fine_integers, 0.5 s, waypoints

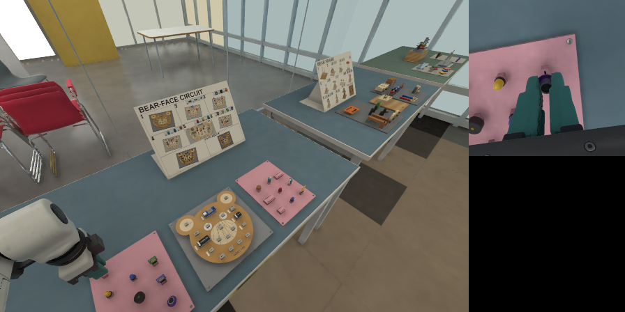R 845 313 53, 0 0 -100, 100 0 0, 12. Base. Camera 507 143 584, 57 -47 -67, -63 -78 0
84529,31274,5333,-22192,-22223,9,1249,0,0,0

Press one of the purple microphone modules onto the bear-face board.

83937,22400,8494,-22174,-22208,-41,0,27,23,-5
